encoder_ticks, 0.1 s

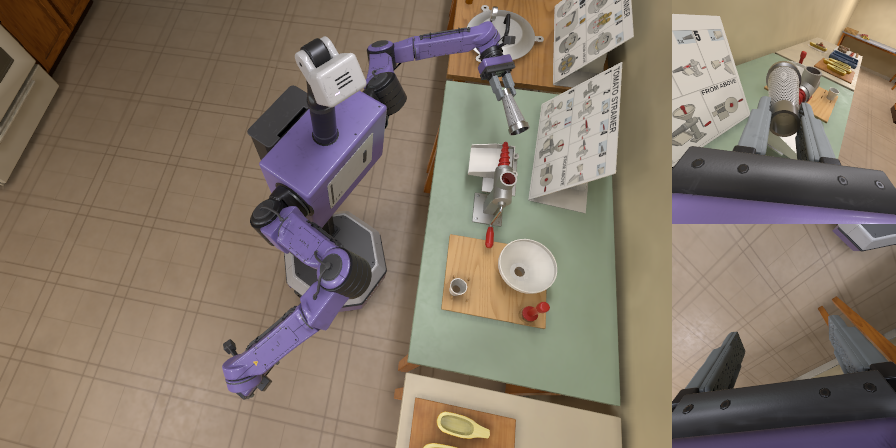R joints 121 0 -73 120 -132 72 50, 247 -568 168, 0 0 -100, 0 100 0, 94. L joints 127 139 71 102 -13 -91 137, 331 540 273, 77 -61 -18, -61 -79 8, 30. Torso joints 829. Base. Camera 486 -447 1378, -27 27 -93, 79 61 -5
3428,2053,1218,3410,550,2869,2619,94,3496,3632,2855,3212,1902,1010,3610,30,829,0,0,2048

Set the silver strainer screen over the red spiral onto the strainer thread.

3428,2052,1218,3410,549,2869,2619,94,3436,3628,2757,3104,2071,985,3537,21,828,0,0,2048
